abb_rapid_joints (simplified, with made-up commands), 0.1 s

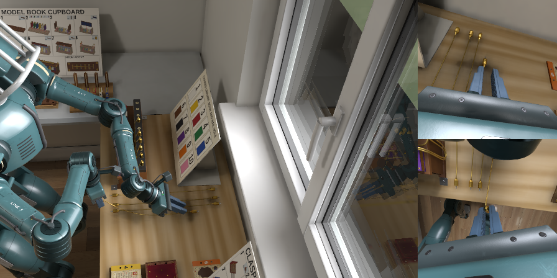R joints 95 40 -101 132 -101 77 -116, 339 -97 101, 15 9 -99, 49 -87 0, 10. L joints 72 -3 -95 67 22 -77 -85, 608 -56 42, 77 13 -63, 18 -98 1, 17. Torso joints 296. Base. Camera 601 -1062 1349, 5 72 -69, 100 1 8
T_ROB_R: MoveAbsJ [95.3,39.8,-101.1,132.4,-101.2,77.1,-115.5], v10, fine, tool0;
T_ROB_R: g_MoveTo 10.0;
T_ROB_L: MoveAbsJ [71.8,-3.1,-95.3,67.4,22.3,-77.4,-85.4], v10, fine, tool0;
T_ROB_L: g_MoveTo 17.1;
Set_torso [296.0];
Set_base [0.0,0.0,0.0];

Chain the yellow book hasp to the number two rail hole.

T_ROB_R: g_MoveTo 0.1;
T_ROB_L: MoveAbsJ [71.8,-3.0,-95.3,67.2,22.4,-77.1,-85.5], v10, fine, tool0;
